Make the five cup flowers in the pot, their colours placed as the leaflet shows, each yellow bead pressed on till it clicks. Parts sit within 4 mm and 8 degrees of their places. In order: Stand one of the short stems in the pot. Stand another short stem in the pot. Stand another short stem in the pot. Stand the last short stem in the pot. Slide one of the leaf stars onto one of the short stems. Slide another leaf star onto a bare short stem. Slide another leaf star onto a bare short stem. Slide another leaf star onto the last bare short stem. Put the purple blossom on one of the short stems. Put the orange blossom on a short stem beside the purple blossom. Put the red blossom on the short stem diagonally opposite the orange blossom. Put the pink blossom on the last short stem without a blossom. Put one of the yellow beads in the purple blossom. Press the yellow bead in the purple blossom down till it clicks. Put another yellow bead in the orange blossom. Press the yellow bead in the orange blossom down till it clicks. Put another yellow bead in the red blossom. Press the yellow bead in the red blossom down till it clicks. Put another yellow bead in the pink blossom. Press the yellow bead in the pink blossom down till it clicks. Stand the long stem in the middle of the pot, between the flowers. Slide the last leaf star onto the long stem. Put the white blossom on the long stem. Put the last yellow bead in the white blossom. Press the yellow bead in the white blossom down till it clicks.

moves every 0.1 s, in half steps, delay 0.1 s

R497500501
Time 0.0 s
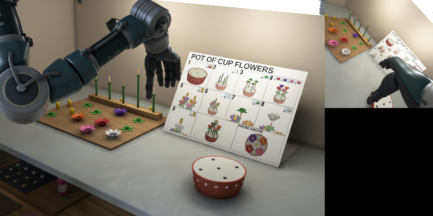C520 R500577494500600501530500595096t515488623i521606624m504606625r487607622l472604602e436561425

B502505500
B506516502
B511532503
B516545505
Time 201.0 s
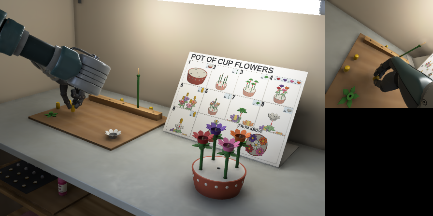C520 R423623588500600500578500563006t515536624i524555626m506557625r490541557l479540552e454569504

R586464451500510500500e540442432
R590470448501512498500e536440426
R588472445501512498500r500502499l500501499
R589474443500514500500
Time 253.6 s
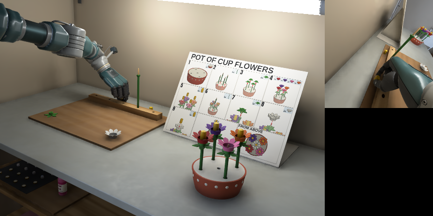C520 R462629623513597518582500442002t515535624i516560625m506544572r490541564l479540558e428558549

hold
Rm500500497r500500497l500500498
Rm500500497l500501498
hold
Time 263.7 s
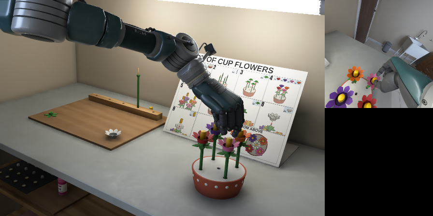C520 R545592462519598511578491438002t515534624i516559626m506544574r490540566l478539559e447522430

R497510501t500504500i500495500
R497512501t500504500i500495500
R497512501t500504500i501495500
R497512501t500502499i501497499m500500499
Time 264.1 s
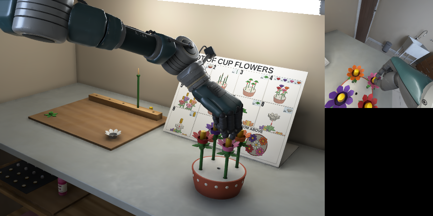C520 R545594462520597511578491438000t515538625i516555626m506544574r490540566l478539559e447523430

R499516502t500505498i501493497m501500497r500500497l501500498
R499522502
R499524502m500500497r500500497l501500497
R497526501i501494498m500500497r500500497
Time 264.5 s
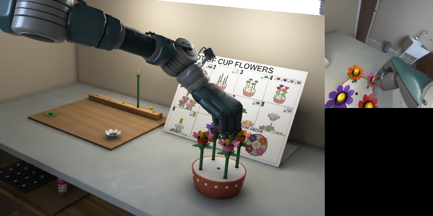C520 R545595462520597511578491438000t516538624i516555626m506544572r490540564l479539558e447523431

R499500502m500500497r500500497l500500498
R499500502499500502500
R501502503m500500497r500501498l500501498
hold
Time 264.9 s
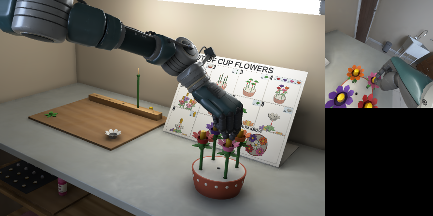C520 R545594462520597511578491438000t515539624i516554625m507544569r490540561l479539555e447523431

R495504502
Rr499501499l500501499
Rt501504499
R496500500
R496490500
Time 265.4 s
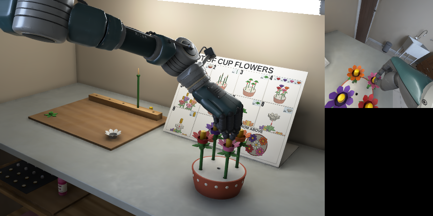C520 R545594462520597511578491438000t515539624i516554625m506544567r490541559l478541553e447523430

R497478501
R497466503t500504499
R495464502i501496499
R496474500
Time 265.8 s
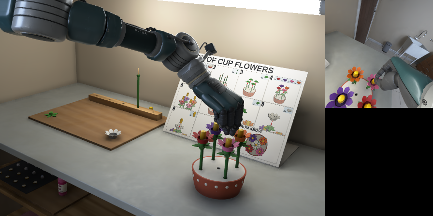C520 R545590462520597511578491438000t516540624i517552625m506544567r490542559l478541553e446521429

R497488501
hold
hold
R497498501i500497499
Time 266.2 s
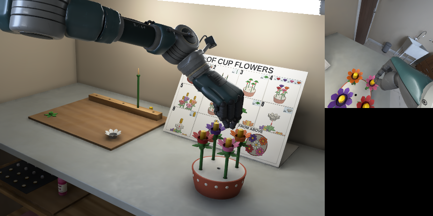C520 R545587462520597511578491438000t516540624i517552625m506544567r490542559l478541553e446521429

Rt499496501i499508502m500499506
Rt499479503i499521503m499503528r500500501l501499501
Rt498459502i504541502m498524551r500500502l500500502
Rt500455499i505540500m500558551l500500502
Rt501467496i505532496m501558531r500498504l500500502
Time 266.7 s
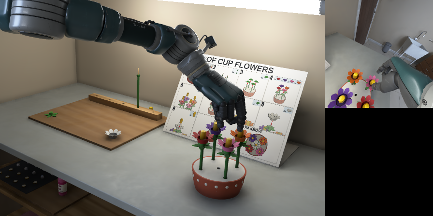C520 R545587462520597511578491438039t514513628i518581629m505553607r490541561l478541555e446521429

Rt501482496i505517496r500498504l501498504
Rm501516499
Rt500497499r500500502
Rr500501501l500500501
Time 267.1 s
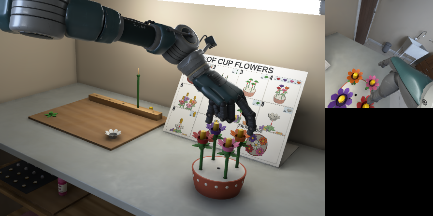C520 R545587462520597511578491438096t515488623i523602625m506604625r490539565l479539559e446521429

R497496503t500503501i500498500m500495500r500501501
R495486509t500509501i500492500m500489500
R487476523500496500500t500514501i500490500m500487500
R474474552498492499500t500514500m500488500
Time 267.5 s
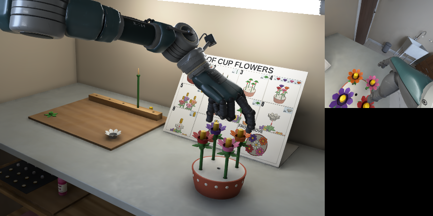C520 R544585464520597511578491438084t515496624i523594626m506596625r490540566l478539559e445520429

R461478577497488501500t500511500i500492499m500488500
R454488596497484503500t500512500i500490500m500488500
R454494600497482503500t500515500i500489500m500488500
R454500602495478502500i500488500m500488500
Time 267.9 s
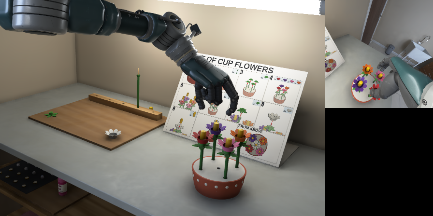C520 R535582482517598511584491447056t515512624i524583626m506582625r490540566l478539559e447520431

R452502602495476502500t500510500i500489500m500490500
R452502602497474503500t500502500i500495500m500495500
R452504602497474503500t500502500i500495500m500497500
R452504600495472502500t500502500
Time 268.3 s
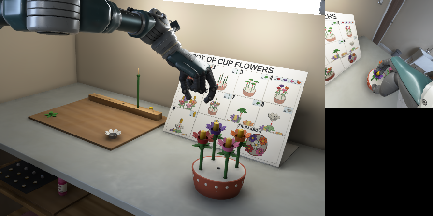C520 R526583503514598510593491463039t515519624i524574626m506573625r490540566l478539559e451521437

R452504600494472504500m500498500r500500499
R452502600494472504500t500499500m500500501r500500499
R450502601494470504500t500501500i500499500m500499500r500500501
R450502601495470502500m500501500r500500501
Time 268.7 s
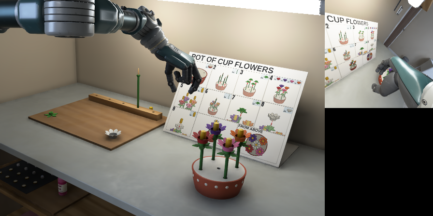C520 R516583524509599508598492484036t515520624i523571626m506571626r490540565l478539559e457524446

R452502600497470503500m500500499
R452504600496470505500
R452504600494472504500
R451502599495472502500
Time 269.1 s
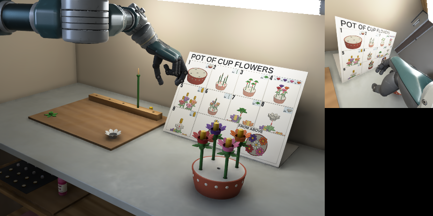C520 R507584542505600507600494502035t515522624i523571626m506571625r490540566l478539559e461528455

R451502599495472502500m500500501
R451502597497474503500
R451502599497474503500
R452502600497476501500e508520582
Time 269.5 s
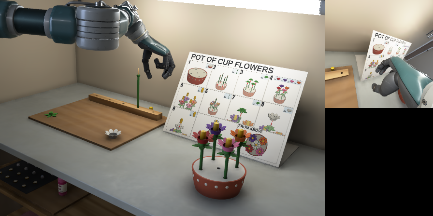C520 R496585566502600503597497524035t515522624i523571626m506572626r490540566l478539559e465535474

R451504597497478501500e503516584
R452508595497482501500e499516585
R455514588497484501500
R462520573497488501500
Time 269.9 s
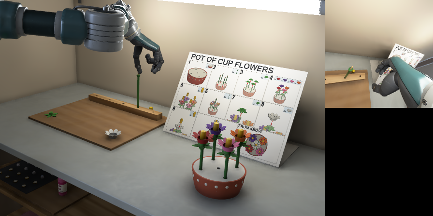C520 R488587584501600501593499536035t515522624i523571626m506571626r490540566l478539559e466538487

R472524553499492502500
R483524528500496500500
R492518510
R496510500
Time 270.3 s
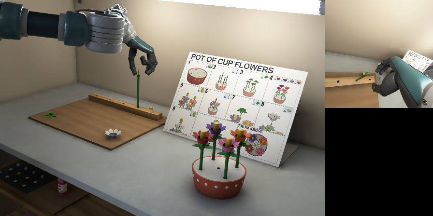C520 R483592594500600500591500541035t515522624i523571626m506571626r490540566l478539559e464542499

hold
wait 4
R497496497
hold
hold
